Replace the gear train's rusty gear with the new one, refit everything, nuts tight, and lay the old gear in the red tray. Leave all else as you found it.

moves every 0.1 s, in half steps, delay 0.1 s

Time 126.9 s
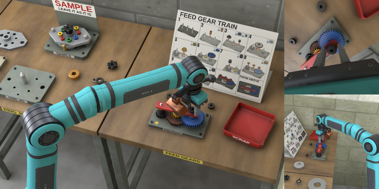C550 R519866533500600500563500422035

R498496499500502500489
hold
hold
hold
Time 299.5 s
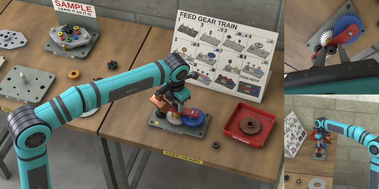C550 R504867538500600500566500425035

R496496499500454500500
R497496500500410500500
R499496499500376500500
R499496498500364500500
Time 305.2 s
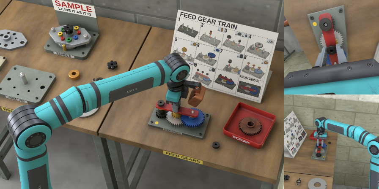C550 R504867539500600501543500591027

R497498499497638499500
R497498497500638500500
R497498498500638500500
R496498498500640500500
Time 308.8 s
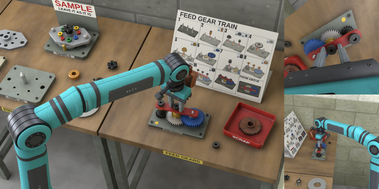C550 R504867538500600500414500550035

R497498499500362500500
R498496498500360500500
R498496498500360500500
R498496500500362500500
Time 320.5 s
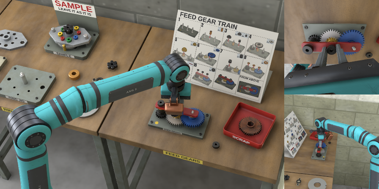C550 R504867538500600500597500477027

R497498499500592500500
R498498497500548500500
hold
hold
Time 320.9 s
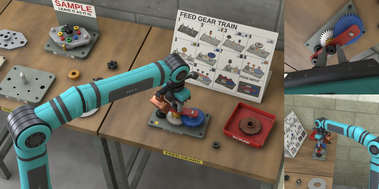C550 R504867538500600500567500426027

hold
R498496499
hold
hold
hold
R498498499500500500500
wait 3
R498498499500500500510
R498498499500498500508
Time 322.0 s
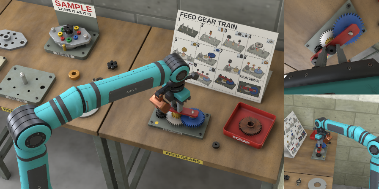C550 R504867538500600500565500424027

hold
R496496499
hold
R496496499500470500500
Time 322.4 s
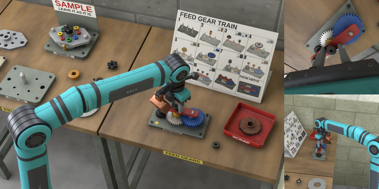C550 R504868538500600500566500425035

R498498499500426500500
R499498499500388500500
R499496498500370500500
R497496499500366500500
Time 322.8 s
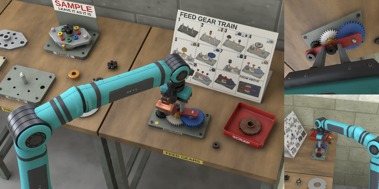C550 R504868538500600500592500461035

R497496499500364500500
R496498498500364500500
R496498500500364498500
R496496499501364498500
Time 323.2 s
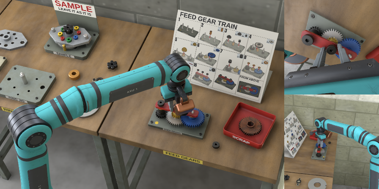C550 R504868538499600500591501541035

R498496499501364498500
R499496499500364500500
R499498498500364500500
R497498499500364500500
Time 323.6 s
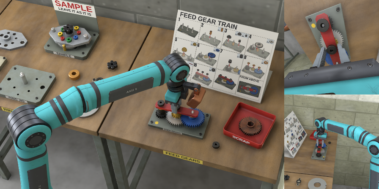C550 R504867538500600500532500595035

R498498498502364500500
R496496498502364500500
R498496500500364500500
R498496499500364500500
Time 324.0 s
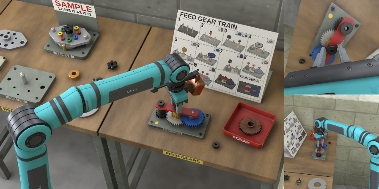C550 R503867538500600500453500588035

R498498499500364500500
R497498497500364500500
R497498499500364500500
R497496499500392500500
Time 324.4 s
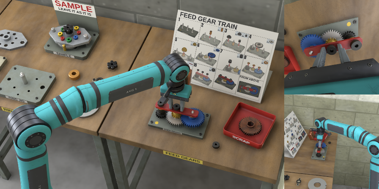C550 R503867538500600500403500525035

R498498500500436502500
hold
R498498500500494500484
hold
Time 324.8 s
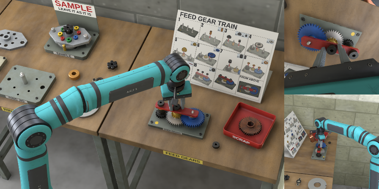C550 R504868539500600500401500487034

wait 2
R498496498500502500500
R498496498500530500500
R498496498500574500500
R498496498500612500500
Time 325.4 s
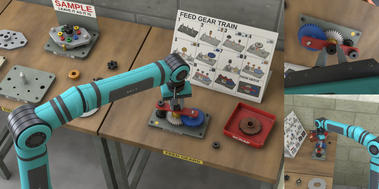C550 R504868539500600500400500491027

R498496498500630500500
R498496498500634500500
R497496499500636500500
R497496500500636500500
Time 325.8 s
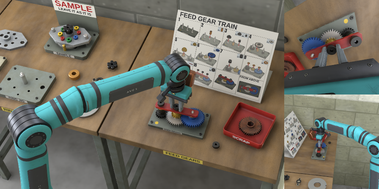C550 R504868539500600500419500558027

R497496497500636500500
R497496498500636500500
R496496499498636499500
R496496498498636500500
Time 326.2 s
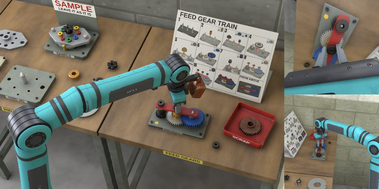C550 R504868539500600500488500599027

R498496498500636500500
R498496499498636501500
R497496499498636501500
R496496498498638501500
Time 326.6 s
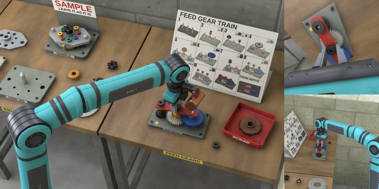C550 R504868538500600501564500577027

R497496498500638500500
R496496498500618500500
R498496499500478500500
hold
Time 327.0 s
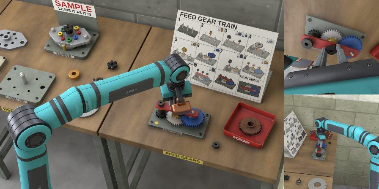C550 R504868538500600500600500508028

R498498500500428500500
hold
hold
R498498499500520500490
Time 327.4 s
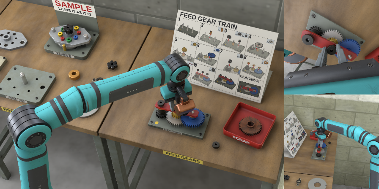C550 R504868539500600500594500534027

R498498499500544500500
R498498499501564498500
R498498499501572498500
R498498500500574500500
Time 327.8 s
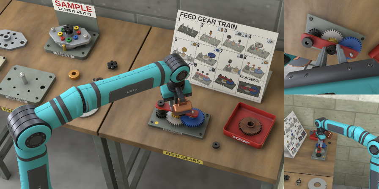C550 R504868539500600500599500517027

R498498498500568500500
R498498498500548500500
hold
hold
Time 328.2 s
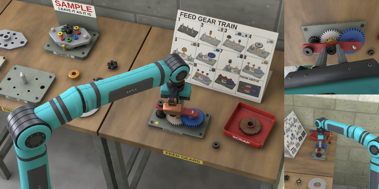C550 R504868539500600500598500478027

hold
hold
R498496499500504500518
hold
hold
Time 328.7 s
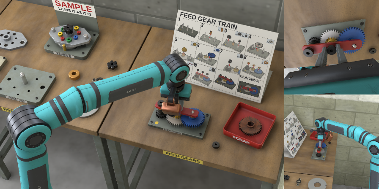C550 R504868538500600500597500475028

hold
hold
hold
R498478499
R499460498500496500500
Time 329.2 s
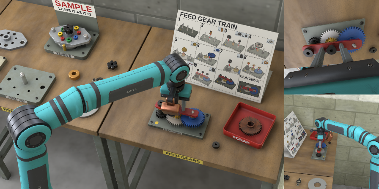C550 R504868538500600500596500473044

R508448490500476500500
R521454478500452500500
R540470460500422500500
R556484443500400500500
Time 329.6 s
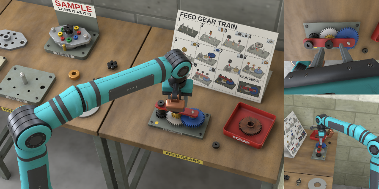C550 R506860536500600500600500491044

R570494430500388500500
R575496425500384498500
R579498424499384497500
R579496424499384497500
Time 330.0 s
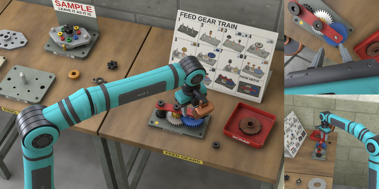C550 R518859525500600501584500554044

R579502422498382499500
R579512421500382500500
R572534430499380498500
R561560442499380498500
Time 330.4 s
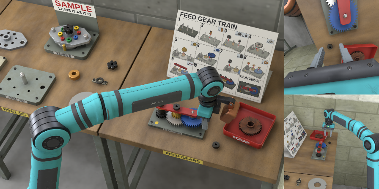C550 R532860512500600500528500596044

R539576462500378498500
R520582478500380498500
R506566489500392498500
R500546496500412500500
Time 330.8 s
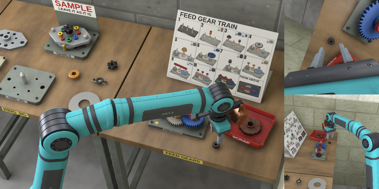C550 R540874505500600500457500590044

R498524499500444500500
R497510500500472500500
hold
hold
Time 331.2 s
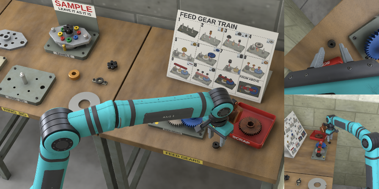C550 R540879505500600500430500572044

hold
R499504499
R497514497
R497530497
R497540497
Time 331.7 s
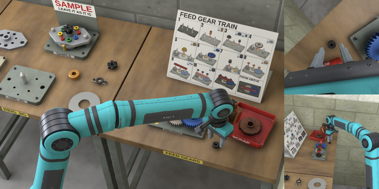C550 R540880505500600500430500572044

R496538499
R496530499
R497514500
R499504499
